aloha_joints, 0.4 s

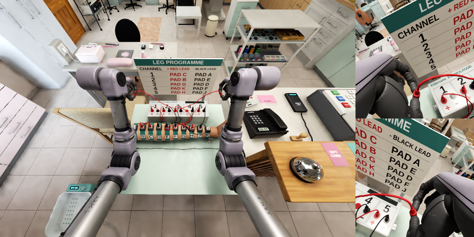R joints 47 -3 97 5 -109 11, 619 -216 1114, -5 20 -98, 100 -4 -6, 1, tips 15 35 108, 22 56 110, 5 45 64, -12 42 57, -28 40 52. L joints 46 -3 98 5 -109 11, 619 216 1113, -5 -20 -98, -100 -4 6, 0, tips 15 -35 109, 22 -56 110, 5 -45 64, -12 -43 57, -28 -40 52. Torso joints 794. Base. Head 0 60. Camera 227 0 1571, 50 0 -87, 0 -100 0
[0.808, -0.057, 1.703, 0.087, -1.904, 0.191, 0.00, 0.015, -0.035, 0.109, 0.022, -0.056, 0.110, 0.005, -0.045, 0.064, -0.012, -0.043, 0.057, -0.028, -0.040, 0.052, 0.812, -0.056, 1.699, 0.088, -1.906, 0.196, 0.01, 0.015, 0.035, 0.108, 0.022, 0.056, 0.110, 0.005, 0.045, 0.064, -0.012, 0.042, 0.057, -0.028, 0.040, 0.052, 0.794, 0.000, 0.000, 0.000, 0.002, 1.048]

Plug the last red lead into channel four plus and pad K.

[0.709, -0.092, 1.812, 0.233, -1.931, 0.344, 0.00, 0.017, -0.044, 0.105, 0.021, -0.047, 0.103, 0.005, -0.045, 0.064, -0.012, -0.042, 0.056, -0.027, -0.039, 0.051, 0.799, -0.056, 1.602, 0.310, -1.832, 0.211, 0.00, 0.017, 0.045, 0.104, 0.021, 0.047, 0.105, 0.005, 0.045, 0.063, -0.012, 0.042, 0.056, -0.028, 0.040, 0.051, 0.794, 0.000, 0.000, 0.000, 0.005, 1.048]
